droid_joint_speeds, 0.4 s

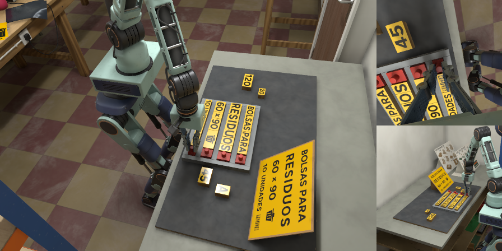R joints 32 27 -11 122 9 32 -140, 336 -264 67, 0 0 -100, -100 -1 0, 14. Torso joints 364. Base. Camera 558 -835 869, -24 61 -75, 96 28 -8

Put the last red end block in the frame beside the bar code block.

[0.00, -0.01, 0.00, 0.00, 0.00, 0.01, 0.00, 0.81, 0.000, 0.000, 0.000, 0.000]
